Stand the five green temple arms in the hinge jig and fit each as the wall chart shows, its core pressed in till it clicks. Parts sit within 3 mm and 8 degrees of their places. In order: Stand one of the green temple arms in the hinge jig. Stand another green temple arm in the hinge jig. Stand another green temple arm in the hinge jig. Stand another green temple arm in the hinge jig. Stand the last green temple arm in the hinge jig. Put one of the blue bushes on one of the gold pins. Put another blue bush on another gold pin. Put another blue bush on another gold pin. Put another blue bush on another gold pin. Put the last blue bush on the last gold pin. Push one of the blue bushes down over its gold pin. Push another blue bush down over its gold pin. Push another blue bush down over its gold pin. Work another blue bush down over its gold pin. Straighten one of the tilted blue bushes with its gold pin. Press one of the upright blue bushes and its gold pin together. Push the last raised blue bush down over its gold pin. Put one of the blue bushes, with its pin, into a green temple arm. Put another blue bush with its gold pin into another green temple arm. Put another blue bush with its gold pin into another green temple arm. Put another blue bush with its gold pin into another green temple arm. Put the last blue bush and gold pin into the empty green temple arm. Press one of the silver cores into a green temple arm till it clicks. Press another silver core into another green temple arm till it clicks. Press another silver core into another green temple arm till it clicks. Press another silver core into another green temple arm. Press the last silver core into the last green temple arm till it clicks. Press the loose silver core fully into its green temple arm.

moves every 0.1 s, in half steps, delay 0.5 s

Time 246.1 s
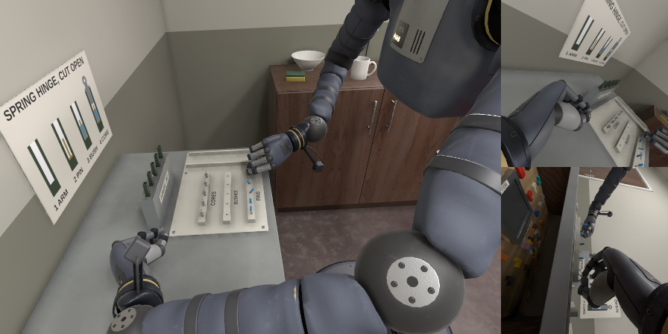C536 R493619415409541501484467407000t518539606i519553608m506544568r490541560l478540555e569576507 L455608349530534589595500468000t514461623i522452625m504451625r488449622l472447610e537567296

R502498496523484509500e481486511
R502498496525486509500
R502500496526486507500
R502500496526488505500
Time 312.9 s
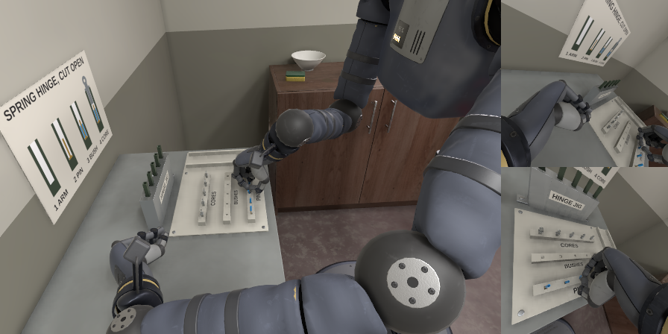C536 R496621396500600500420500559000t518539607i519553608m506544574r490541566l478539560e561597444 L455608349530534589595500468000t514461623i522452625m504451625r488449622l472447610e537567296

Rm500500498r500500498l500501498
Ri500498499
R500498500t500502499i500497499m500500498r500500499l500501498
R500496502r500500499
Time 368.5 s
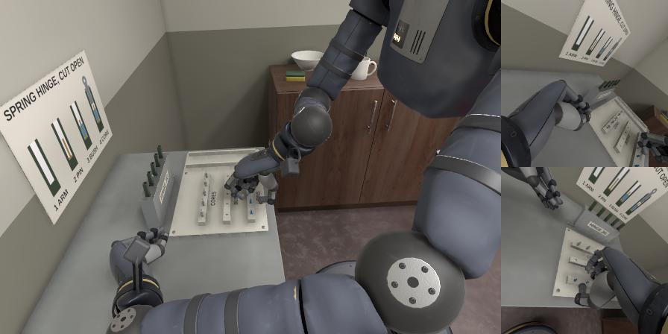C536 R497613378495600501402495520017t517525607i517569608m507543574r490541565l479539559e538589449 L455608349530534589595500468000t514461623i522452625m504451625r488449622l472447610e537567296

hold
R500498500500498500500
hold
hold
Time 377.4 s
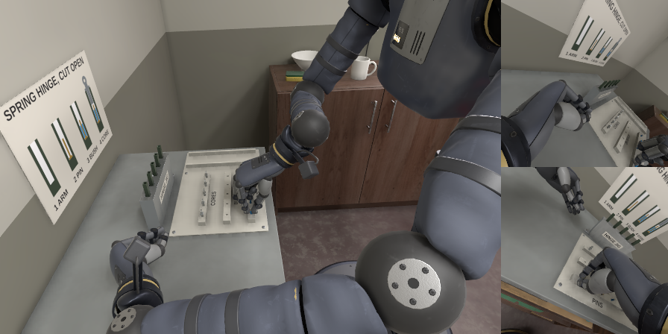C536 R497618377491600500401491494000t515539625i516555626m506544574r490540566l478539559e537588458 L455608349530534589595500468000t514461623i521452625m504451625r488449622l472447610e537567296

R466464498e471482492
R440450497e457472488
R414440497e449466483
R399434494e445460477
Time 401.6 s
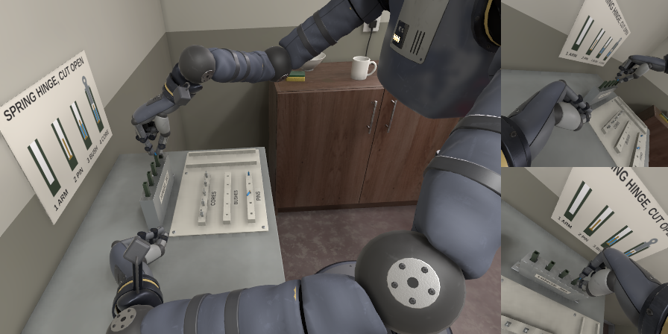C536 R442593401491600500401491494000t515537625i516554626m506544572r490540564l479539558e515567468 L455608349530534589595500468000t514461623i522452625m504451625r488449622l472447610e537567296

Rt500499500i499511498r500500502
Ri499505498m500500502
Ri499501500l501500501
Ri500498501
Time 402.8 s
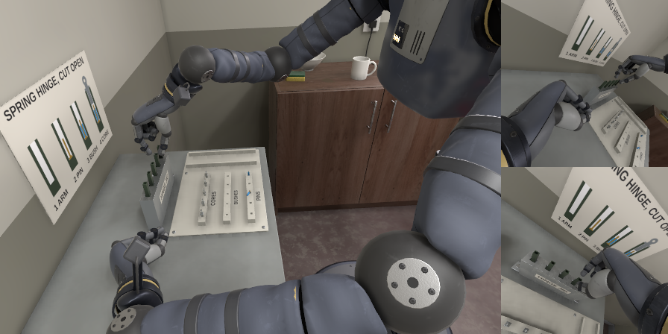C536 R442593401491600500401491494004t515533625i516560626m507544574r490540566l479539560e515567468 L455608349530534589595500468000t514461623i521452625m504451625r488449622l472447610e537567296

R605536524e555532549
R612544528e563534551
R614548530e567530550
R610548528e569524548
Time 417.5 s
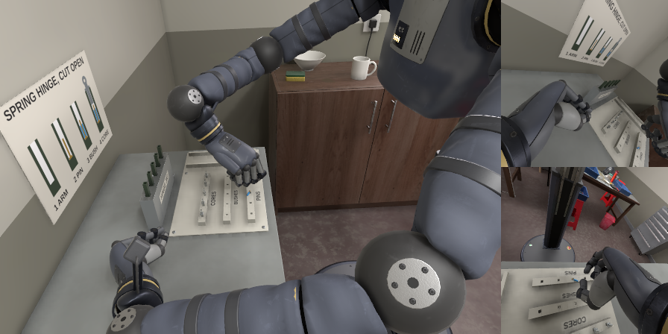C536 R494612392506599515591501460004t518533607i518561608m506544574r490540566l478539560e507559458 L455608349530534589595500468000t514461623i521452625m504451625r488449622l472447610e537567296

R500506500
R500502500
hold
hold
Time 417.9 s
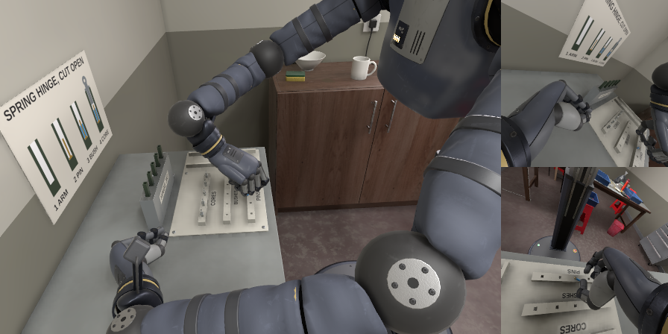C536 R495617392506599516594500466004t518533607i518561608m506544574r490540566l478539560e508560455 L455608349530534589595500468000t514461623i521452625m504451625r488449622l472447610e537567296

hold
R500506500
R500514500e498498498
R502516500
R500516500
R500514500
R500508500
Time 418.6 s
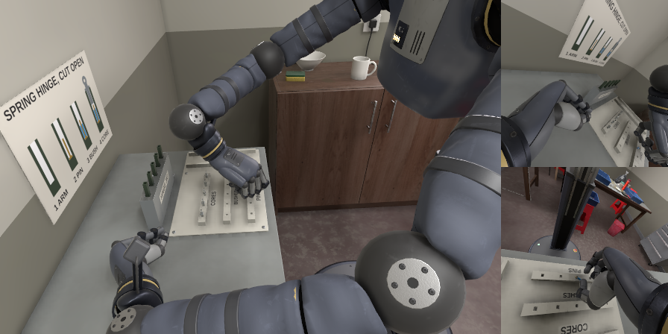C536 R495619392506599516594500466004t518533607i518561608m506544574r490540566l478539560e508561455 L455608349530534589595500468000t514461623i521452625m504451625r488449622l472447610e537567296

R500504500
hold
hold
hold
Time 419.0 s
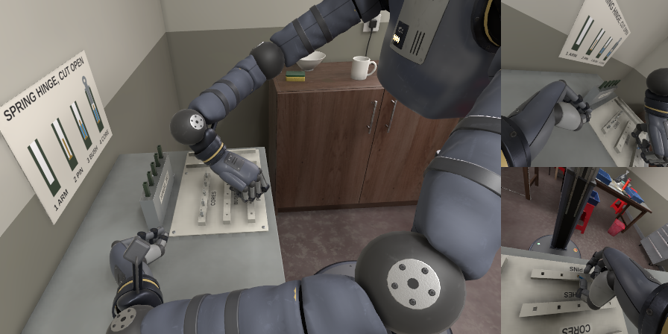C536 R495622392506599516594500466004t518533607i518561608m506544574r490540566l478539560e508561454 L455608349530534589595500468000t514461623i521452625m504451625r488449622l472447610e537567296

hold
hold
R500502500
hold
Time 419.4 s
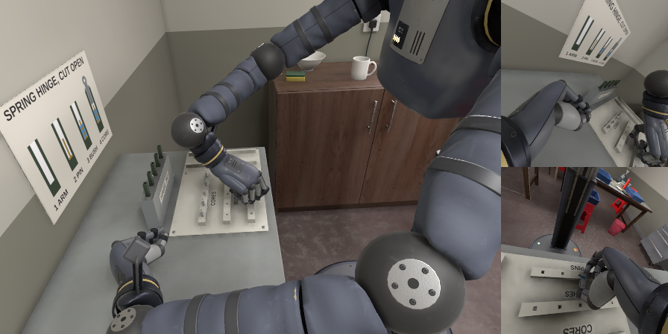C536 R495623392506599516594500466004t518533607i518561608m506544574r490540566l478539560e508561454 L455608349530534589595500468000t514461623i521452625m504451625r488449622l472447610e537567296

R502502500
R502502500
R500502502
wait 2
Rt500505500i501496501
R500502500
Ri500496501
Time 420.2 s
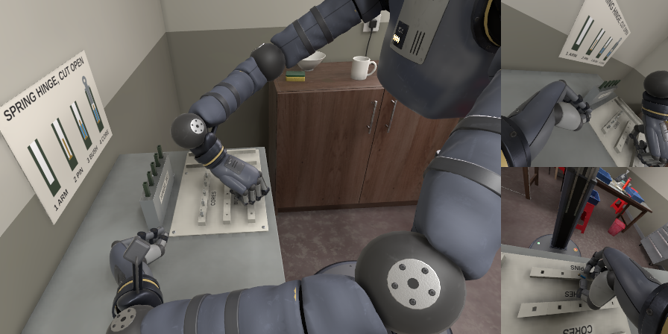C536 R495623392506599516594500466004t518533607i518561607m506544574r490540566l478539560e508562454 L455608349530534589595500468000t514461623i521452625m504451625r488449622l472447610e537567296

Ri500495500
Ri500495500
Rt500496500i501495500
Rt500499499i500500499r500500499
Rt500504498i500497499m500500497r500500497l501500497
R500500502i500498499
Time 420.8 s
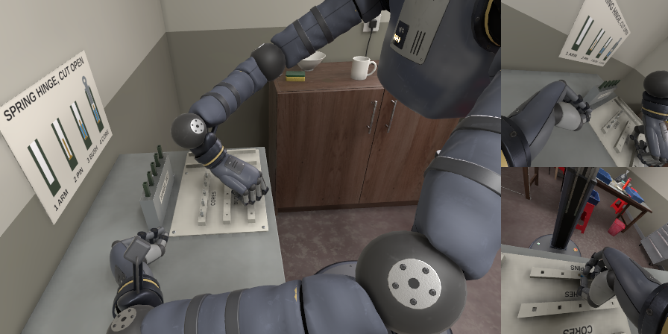C536 R495623392506599516594500466000t518538607i519556608m506544574r490540566l478539560e508562453 L455608349530534589595500468000t514461623i521452625m504451625r488449622l472447610e537567296

R500500500m500500497r500500497
Rm500500497r500500497l501500497
Rm500500497
Rm500500497r500500497l500500498
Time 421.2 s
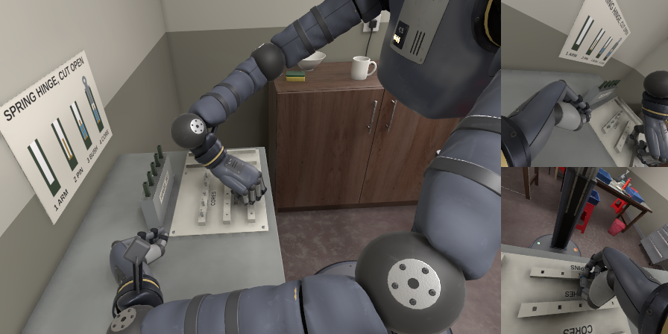C536 R495623392506599516594500466000t518536606i519552607m506543574r490540566l478539559e508562453 L455608349530534589595500468000t514461623i521452625m504451625r488449622l472447610e537567296

hold
Rm500500497r500501498l500501498
R500498500
hold
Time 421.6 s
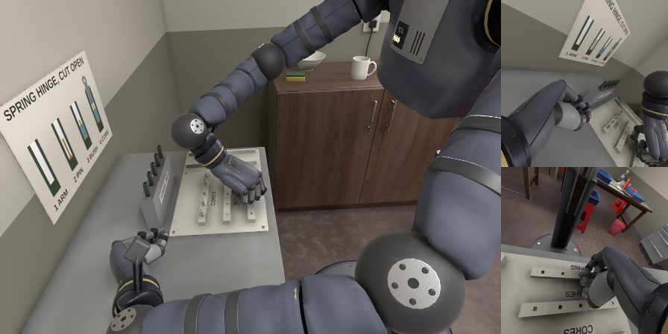C536 R495623392506599516594500466000t518538606i519552607m506544569r490540561l479539555e508562454 L455608349530534589595500468000t514461623i521452625m504451625r488449622l472447610e537567296

R500492500i501497498m500501499r500501499l500501499
R500484500
R500478500
R500474500r500501499
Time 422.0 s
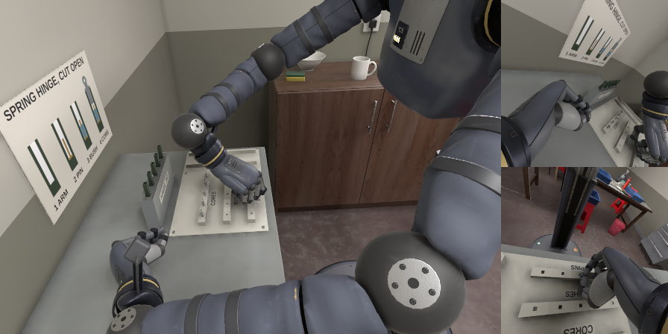C536 R495623392506599516594500466000t518538606i519552607m506544566r490540559l479540553e508562454 L455608349530534589595500468000t514461623i521452625m504451625r488449622l472447610e537567296

R500474500
R500482500
R500490500
hold
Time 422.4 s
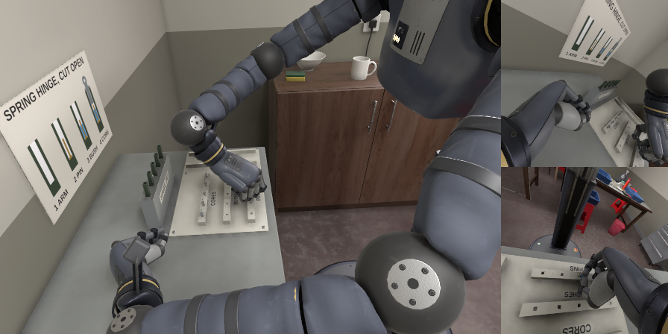C536 R495620392505599516594500466000t518538606i520552607m506545565r490541558l478541552e508561454 L455608349530534589595500468000t514461623i521452625m504451625r488449622l472447610e537567296

hold
Li500498500
hold
hold
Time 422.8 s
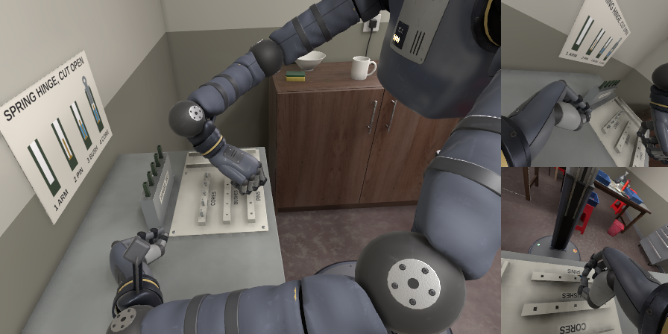C536 R495616392506599516594500466000t518538606i520552607m506545565r490542557l478541552e507560455 L455608349530534589595500468000t514461623i521452625m504451625r488449622l472447610e537567296

R502498500498504502500
R502496502496510504500
R500492504492518508500
R500490506487524511500
R502490506485526513500
R504490506485528513500
R504490504485530513500
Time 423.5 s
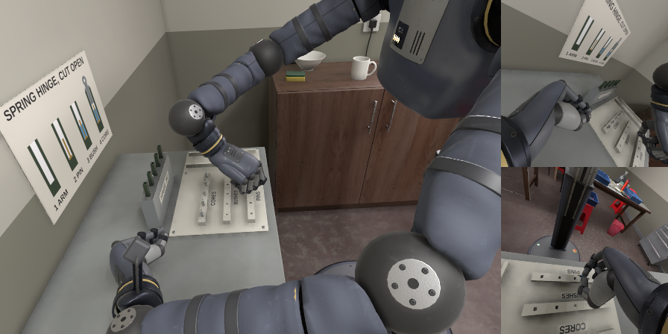C536 R495616392505599515593501464000t518538606i520552607m506545565r490542557l478541552e508560457 L455608349530534589595500468000t514461623i521452625m504451625r488449622l472447610e537567296

R502490504485530515500
R502490504485530515500
R502488504485530513500
R502490506485530513500
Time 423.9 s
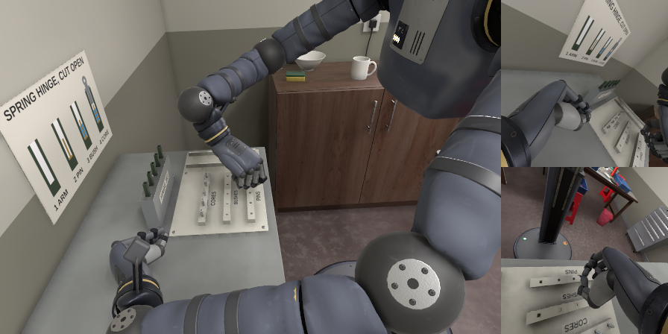C536 R495614393498600505585505447000t518538606i520552607m506545565r490542557l478541552e511562469 L455608349530534589595500468000t514461623i521452625m504451625r488449622l472447610e537567296

R504490506485530515500t500502499i500496497e533504550
R504490504483528515500 Li501497500
R502490502483526515500
R504494502485524519500
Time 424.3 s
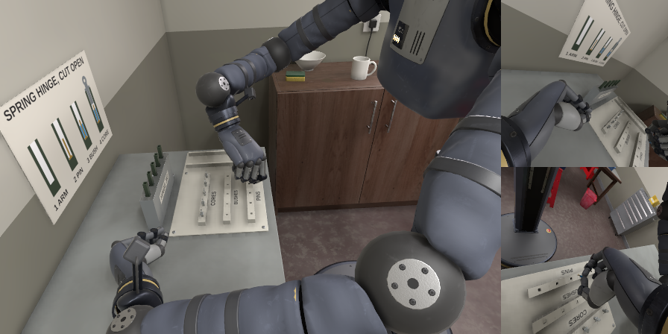C536 R495611393486599495567505426000t518538606i520552607m506545565r490542557l478541552e518565481 L455608349530534589595500468000t514461623i521452625m504451625r488449622l472447610e537567296

R504498502487520523500
R504500502488512529500
R504502502488508533500
R504502502488506533500
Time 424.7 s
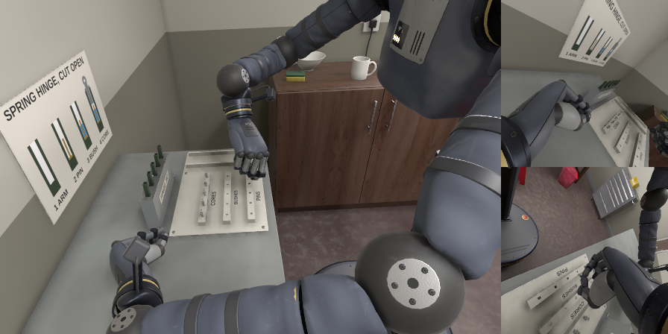C536 R495609394475596488552503414000t518538606i519552607m506545565r490542557l478541552e525566491 L455608349530534589595500468000t514461623i522452625m504451625r488449622l472447610e537567296

R504504502488506533500
R504504502488506535500 Li500498500
R504504502488506535500
R502504500488506535500
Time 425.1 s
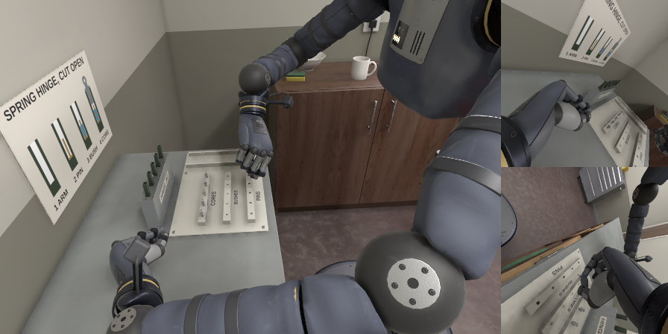C536 R495608394452586482539502408000t518538606i519552607m506545565r490542557l478541552e534569497 L455608349530534589595500468000t514461623i522452625m504451625r488449622l472447610e537567296

R502506500488506535500
R502506500488506535500
R502506500490508535500
R502506500490508535500
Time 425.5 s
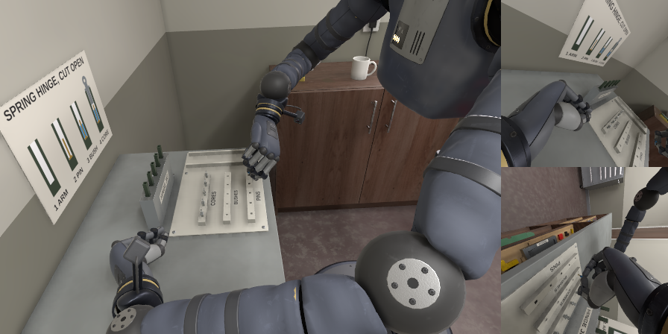C536 R495608394434572478535503406000t518538606i519552607m506545565r490542557l478541552e545573501 L455608349530534589595500468000t514461623i522452625m504451625r488449622l472447610e537567296

R502506500488506535500
R502508500490506533500
R502512500492506529500
R500518500493504520500
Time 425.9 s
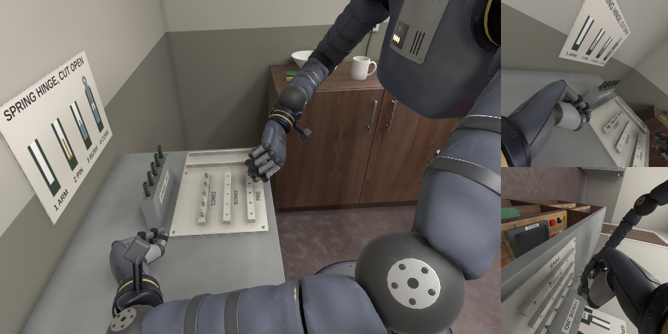C536 R495608394417550475529502404000t518538606i519552607m506545565r490542557l478541552e560580500 L455608349530534589595500468000t514461623i521452625m504451625r488449622l472447610e537567296

R500524500497502512500
R500526500498502506500
R500524500
R500518500
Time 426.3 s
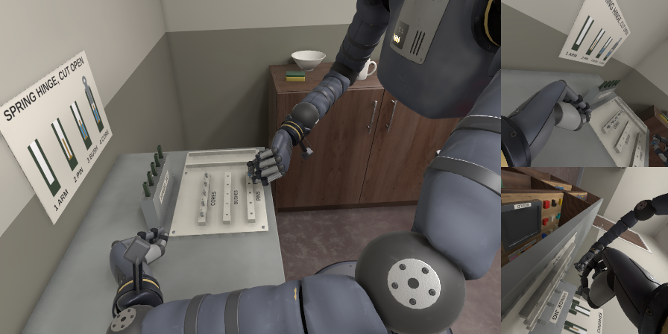C536 R495609394406524477524501403000t518538606i519552607m506545565r490542557l478541552e578587494 L455608349530534589595500468000t514461623i521452625m504451625r488449622l472447610e537567296

R500514500
R500510500
R500506500
hold
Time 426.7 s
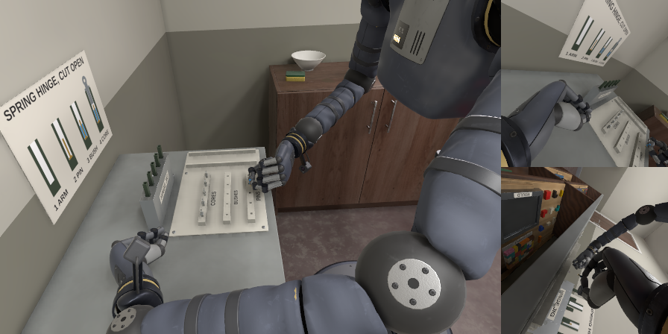C536 R495614394404517478523500403000t518538606i519552607m506545565r490542557l478541552e584589489 L455608349530534589595500468000t514461623i521452625m504451625r488449622l472447610e537567296

hold
hold
hold
hold
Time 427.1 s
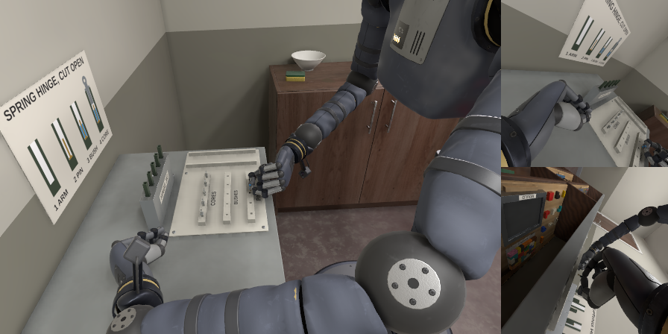C536 R495617394404517478522500403000t518538606i519552607m506545565r490542557l478541552e584590488 L455608349530534589595500468000t514461623i521452625m504451625r488449622l472447610e537567296

R498500500
hold
R498502498
R498504498
hold
R500502500
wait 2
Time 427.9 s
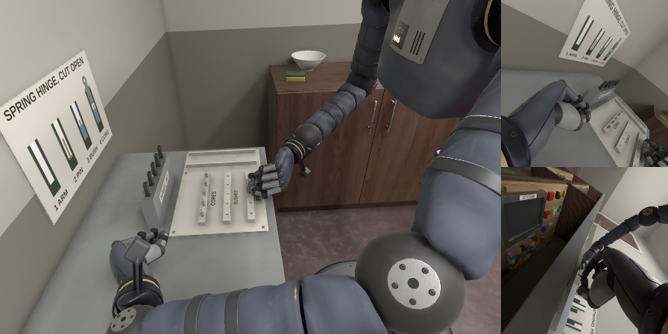C536 R494617394404518478522500403000t518538606i519552607m506545565r490542557l478541552e584590488 L455608349530534589595500468000t514461623i521452625m504451625r488449622l472447610e537567296

hold
hold
hold
hold
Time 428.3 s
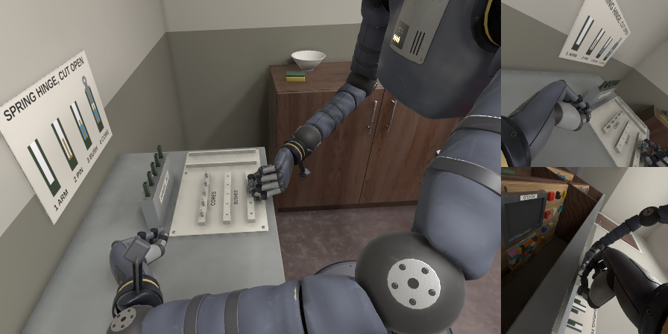C536 R494618394404518478522500403000t518538606i519552607m506545565r490542557l478541552e584590488 L455608349530534589595500468000t514461623i521452625m504451625r488449622l472447610e537567296

R498502500
R498504500
R500504500
R500504500
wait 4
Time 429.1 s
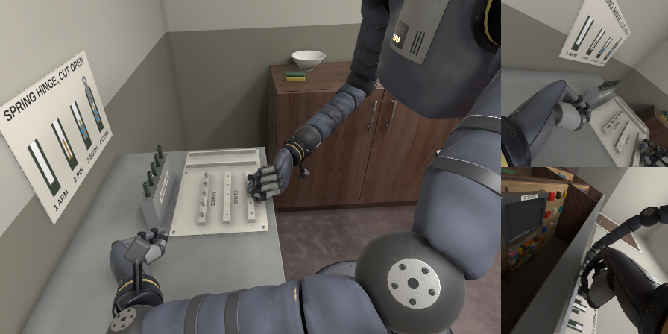C536 R494618394404517478522500403000t517538606i519552607m506545565r490542557l478541552e583590487 L455608349530534589595500468000t514461623i521452625m504451625r488449622l472447610e537567296

hold
hold
hold
hold
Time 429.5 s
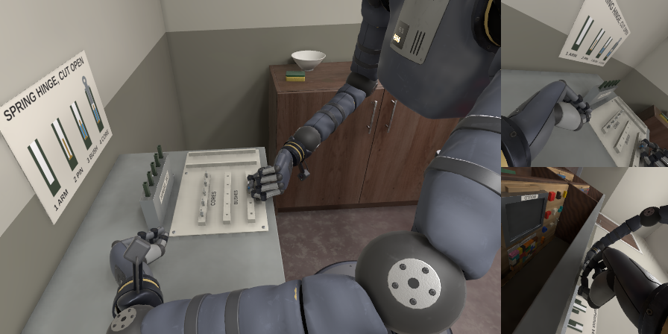C536 R494618394404517478522500403000t517538606i519552607m506545565r490542557l478541552e583590487 L455608349530534589595500468000t514461623i521452625m504451625r488449622l472447610e537567296

R500500500
R502498502
hold
hold
hold
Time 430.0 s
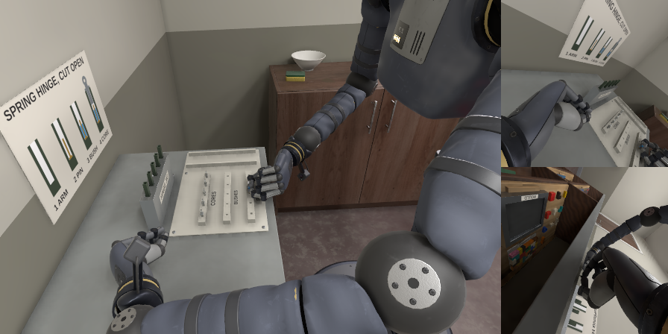C536 R494618394404517478522500403000t517538606i519552607m506545565r490542557l478541552e583590487 L455608349530534589595500468000t514461623i521452625m504451625r488449622l472447610e537567296

hold
R500502500
hold
R502504500
hold
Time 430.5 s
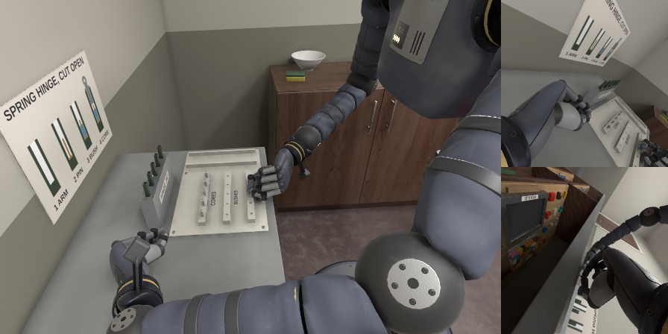C536 R494618394404518478522500403000t517538606i519552607m506545565r490542557l478541552e584590488 L455608349530534589595500468000t514461623i521452625m504451625r488449622l472447610e537567296

R500502500
Li500498500
hold
hold
hold
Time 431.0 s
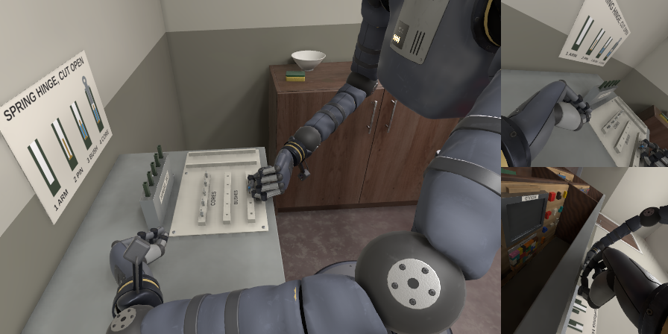C536 R494619394404518478522500403000t517538606i519552607m506545565r490542557l478541552e584590487 L455608349530534589595500468000t514461623i521452625m504451625r488449622l472447610e537567296

hold
R500502500
hold
R502502500
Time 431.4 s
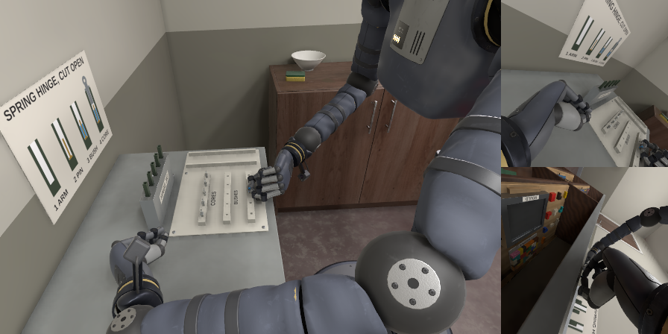C536 R494619394404518478522500403000t517538606i519552607m506545565r490542557l478541552e584590487 L455608349530534589595500468000t514461623i521452625m504451625r488449622l472447610e537567296

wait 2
Rt501501500i501497498
Ri500499499
Rt500499500i500501500
Rt500498500i500502500 Li501497500
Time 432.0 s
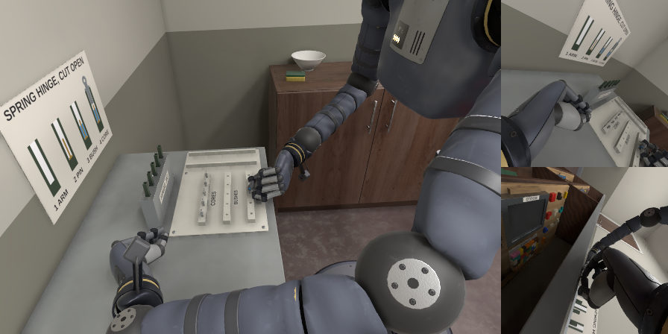C536 R494619394404517478522500403000t517538606i519552607m506545565r490542557l478541552e584590487 L455608349530534589595500468000t514461623i521452625m504451625r488449622l472447610e537567296

Rt500496500i500504500
Rt500495500i499508500m500500502r500500502l500500502
Rt500497500m500499505
Ri499505501m500500506r500499506l501498505
